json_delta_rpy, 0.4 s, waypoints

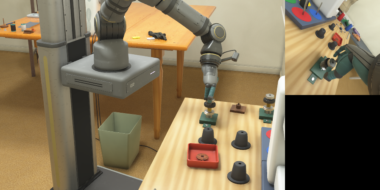R 489 -87 66, 0 1 -100, 25 -97 -1, 25, tips 13 14 90, 13 65 91, 5 36 62. Base. Camera 842 -1146 544, -45 80 -38, 87 49 0

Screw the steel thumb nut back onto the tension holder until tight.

{"arm": {"position": {"x": -2.7, "y": 1.3, "z": 0.4}, "rotation": {"roll": -0.2, "pitch": 0.0, "yaw": 49.1}, "thumb": {"thumb_x": -0.1, "thumb_y": 0.0, "thumb_z": 0.0}, "index": {"index_x": 0.0, "index_y": 0.0, "index_z": -0.1}, "middle": {"middle_x": 0.0, "middle_y": 0.1, "middle_z": -0.4}}}
